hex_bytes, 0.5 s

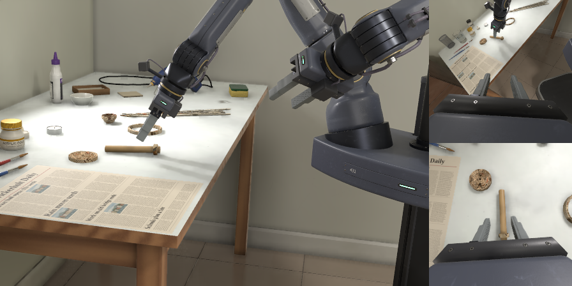R -160 406 1473, -50 86 0, 1 0 100, 46. L 146 228 1125, -56 60 58, 83 36 43, 46. Camera 463, 1 28 96, 100 -5 0

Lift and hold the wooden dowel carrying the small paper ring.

75883F97A7C37F7867A6E80080080080080080095A
